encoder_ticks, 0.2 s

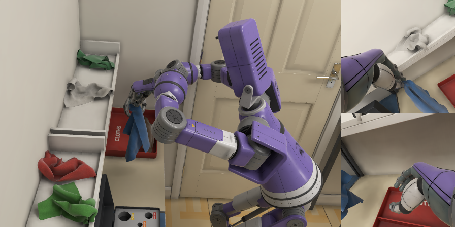R joints 93 61 -71 85 119 -38 7, 590 -205 174, -11 71 -70, 99 15 0, 37, tips 15 21 124, 24 73 125, 6 73 126, -10 40 66. L joints 139 18 -85 106 60 -102 94, 539 -12 380, 21 4 -98, -96 -19 -21, 0, tips 15 -41 125, 25 -49 125, 7 -46 125, -10 -43 56. Torso joints 374. Base. Camera 242 1267 1305, 10 -80 -59, -98 -19 9
3101,2744,1236,3018,3400,1615,2128,37,15,21,124,24,73,125,6,73,126,-10,40,66,3626,2251,1078,3255,2731,892,3114,0,15,-41,125,25,-49,125,7,-46,125,-10,-43,56,374,0,0,2048

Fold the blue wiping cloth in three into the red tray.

3052,2728,1279,3006,3493,1603,2076,38,15,20,125,24,73,126,6,73,126,-10,40,67,3629,2269,1082,3271,2739,879,3112,0,17,-61,117,21,-40,122,5,-39,121,-10,-43,56,374,0,0,2048
